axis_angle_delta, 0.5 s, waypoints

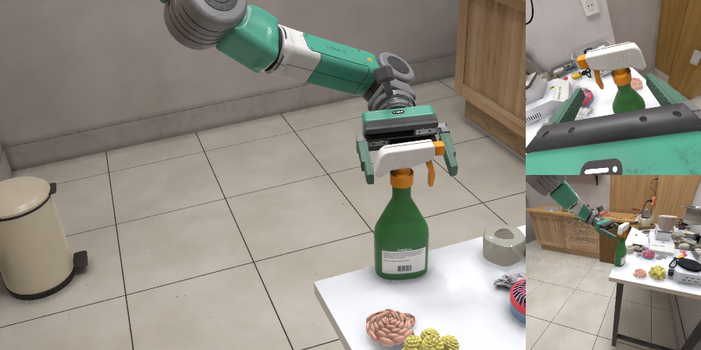R 368 373 167, 93 -26 -25, -28 -96 -2, 110. Camera 1094 -8 648, -85 18 -50, 27 96 -10

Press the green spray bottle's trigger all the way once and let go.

position: -5.0 1.3 2.6; rotation: 0.27 0.96 0.02 12.3
